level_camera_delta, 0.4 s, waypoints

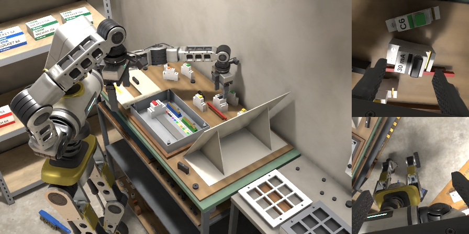R -185 748 969, 0 100 0, -19 0 -98, 110. L 180 1171 1524, 0 100 0, 43 0 -90, 64. Base. Camera 1281, -2 66 76, 100 3 0

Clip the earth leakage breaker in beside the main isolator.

R500500500 L500539500500499499500 B500500500
